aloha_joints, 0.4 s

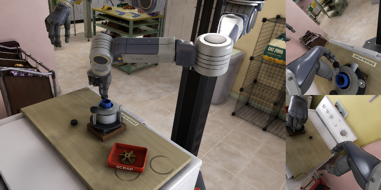R joints 80 92 -82 99 99 -60 -10, 484 -324 273, 0 0 -100, 88 47 0, 46, tips 15 17 124, 23 77 125, 6 77 125, -10 40 66, -22 39 59. L joints 11 80 -90 60 117 -74 -77, 480 -45 147, 0 0 -100, 50 86 1, 26, tips 16 -27 124, 23 -68 126, 6 -68 125, -10 -42 57, -22 -41 52. Torso joints 729. Base. Camera 912 550 567, -64 -59 -49, -71 70 7
[0.188, 1.389, -1.568, 1.045, 2.035, -1.297, -1.352, 0.27, 0.016, -0.027, 0.124, 0.023, -0.068, 0.126, 0.006, -0.068, 0.125, -0.010, -0.042, 0.057, -0.022, -0.041, 0.052, 1.396, 1.613, -1.435, 1.732, 1.735, -1.055, -0.166, 0.47, 0.015, 0.017, 0.124, 0.023, 0.077, 0.125, 0.006, 0.077, 0.125, -0.010, 0.040, 0.066, -0.022, 0.039, 0.059, 0.729, 0.000, 0.000, 0.000]

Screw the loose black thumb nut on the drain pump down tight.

[0.373, 1.520, -1.787, 1.453, 1.805, -0.744, -0.433, 0.28, 0.015, -0.026, 0.124, 0.023, -0.069, 0.126, 0.006, -0.068, 0.125, -0.010, -0.040, 0.064, -0.021, -0.039, 0.058, 1.395, 1.615, -1.432, 1.727, 1.739, -1.058, -0.168, 0.48, 0.015, 0.016, 0.124, 0.023, 0.077, 0.125, 0.006, 0.078, 0.125, -0.010, 0.040, 0.066, -0.021, 0.039, 0.059, 0.727, 0.000, 0.000, 0.000]
